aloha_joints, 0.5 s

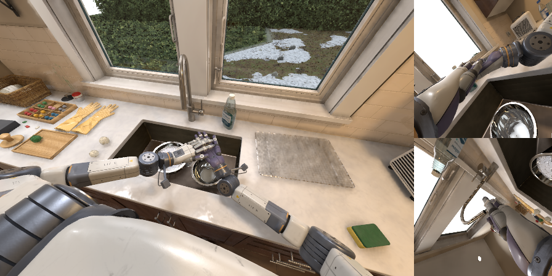R joints 34 9 -79 84 -113 -37 -35, 498 169 1127, 30 37 88, 55 68 -47, 29, tips 56 104 74, 27 143 97, 4 153 102, -18 145 97, -40 122 87. L joints -8 68 -31 124 -35 -5 85, 437 197 1003, 45 -37 -81, -63 51 -59, 30, tips 55 -104 74, 27 -143 97, 5 -155 97, -18 -146 97, -40 -121 87. Torso joints 838. Base. Head 22 48. Camera 121 30 1548, 62 25 -74, 38 -93 0
[-0.137, 1.193, -0.538, 2.166, -0.604, -0.095, 1.485, 0.31, 0.055, -0.104, 0.074, 0.027, -0.143, 0.097, 0.005, -0.155, 0.097, -0.018, -0.146, 0.097, -0.040, -0.121, 0.087, 0.587, 0.164, -1.374, 1.459, -1.968, -0.651, -0.619, 0.30, 0.056, 0.104, 0.074, 0.027, 0.143, 0.097, 0.004, 0.153, 0.102, -0.018, 0.145, 0.097, -0.040, 0.122, 0.087, 0.838, 0.000, 0.000, 0.000, 0.385, 0.839]

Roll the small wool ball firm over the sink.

[0.088, 1.185, -0.706, 2.085, -0.485, -0.082, 1.421, 0.30, 0.055, -0.104, 0.074, 0.027, -0.143, 0.097, 0.004, -0.153, 0.102, -0.017, -0.145, 0.098, -0.039, -0.120, 0.089, 0.586, 0.161, -1.371, 1.460, -1.969, -0.655, -0.624, 0.31, 0.056, 0.104, 0.074, 0.027, 0.143, 0.097, 0.004, 0.153, 0.102, -0.018, 0.145, 0.098, -0.040, 0.123, 0.085, 0.838, 0.000, 0.000, 0.000, 0.385, 0.839]
